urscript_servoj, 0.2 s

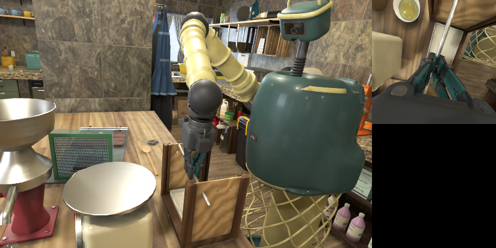R joints 130 -6 66 96 -51 -72 -11, 558 268 204, 2 -14 -99, -100 -8 -1, 7. Torso joints 651. Base. Camera 744 831 557, -25 -91 -34, -97 24 8
servoj([2.2659, -0.0976, 1.1575, 1.6752, -0.8852, -1.2624, -0.1881])
rq_move(240)
set_torso([0.651])
set_base([0.000, 0.000, 0.0000])

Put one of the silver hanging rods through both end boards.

servoj([2.2453, -0.0734, 1.1672, 1.6948, -0.9025, -1.2263, -0.1695])
rq_move(255)
set_base([0.000, 0.000, 0.0004])
